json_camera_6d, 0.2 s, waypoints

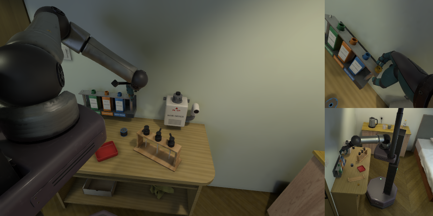R -177 -68 941, -15 67 73, -28 -74 62, 45, tips 15 19 124, 24 82 125, 6 77 125, -10 40 66, -22 39 59. Base. Camera 676, 8 -83 -55
{"arm": {"position": [-0.177, -0.068, 0.941], "rotation": [-0.948, 0.111, -0.298, -0.280, -0.737, 0.615], "gripper": 0.045, "thumb": [0.015, 0.019, 0.124], "index": [0.024, 0.082, 0.125], "middle": [0.006, 0.077, 0.125], "ring": [-0.010, 0.040, 0.066], "little": [-0.022, 0.039, 0.059]}, "base": [0.000, 0.000, 0.000]}

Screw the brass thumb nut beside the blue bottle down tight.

{"arm": {"position": [-0.177, -0.079, 0.943], "rotation": [-0.880, 0.206, -0.429, -0.462, -0.586, 0.666], "gripper": 0.042, "thumb": [0.015, 0.022, 0.124], "index": [0.024, 0.080, 0.125], "middle": [0.006, 0.076, 0.126], "ring": [-0.010, 0.040, 0.066], "little": [-0.022, 0.039, 0.060]}, "base": [0.000, 0.000, -0.001]}
